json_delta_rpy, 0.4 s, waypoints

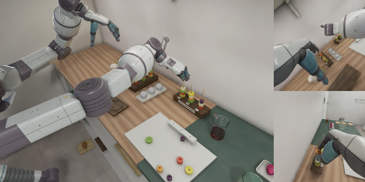R 1050 49 176, 46 12 -88, 25 -97 0, 9, tips 22 37 153, 24 77 154, 9 56 78. L 688 274 399, 0 0 -100, -100 0 0, 119, tips 22 14 152, 30 -130 154, 6 -130 154. Base. Camera 584 -700 756, 19 78 -60, 94 -32 -11

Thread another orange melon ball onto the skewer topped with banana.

{"right": {"position": {"x": 1.2, "y": -0.9, "z": -6.5}, "rotation": {"roll": 0.0, "pitch": 0.3, "yaw": 0.0}, "grip": 0.00, "thumb": {"thumb_x": 1.0, "thumb_y": 21.8, "thumb_z": -7.0}, "index": {"index_x": 3.2, "index_y": -20.7, "index_z": -7.1}, "middle": {"middle_x": 0.0, "middle_y": -0.6, "middle_z": 0.6}}, "left": {"position": {"x": 1.0, "y": 0.1, "z": -0.5}}, "base": {"forward": 0.1, "left": 0.0, "turn_left": 0.0}}
